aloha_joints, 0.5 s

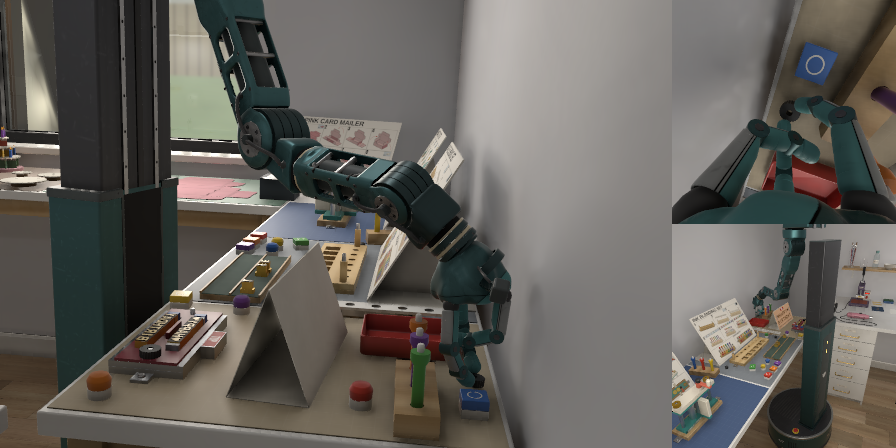R joints 26 22 66 30 -44 140, 568 -183 33, 18 0 -98, -98 -1 -18, 31, tips 0 30 107, 21 12 154, -15 9 151. Torso joints 826. Base. Camera 650 -990 372, -32 92 -20, 94 34 4
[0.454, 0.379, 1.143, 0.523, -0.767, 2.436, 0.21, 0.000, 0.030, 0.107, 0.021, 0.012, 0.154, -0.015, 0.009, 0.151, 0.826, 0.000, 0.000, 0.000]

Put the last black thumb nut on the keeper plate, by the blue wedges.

[0.459, 0.335, 1.208, 0.628, -0.862, 2.277, 0.10, 0.000, 0.030, 0.107, 0.014, 0.008, 0.153, -0.008, 0.005, 0.148, 0.826, 0.000, 0.000, 0.000]
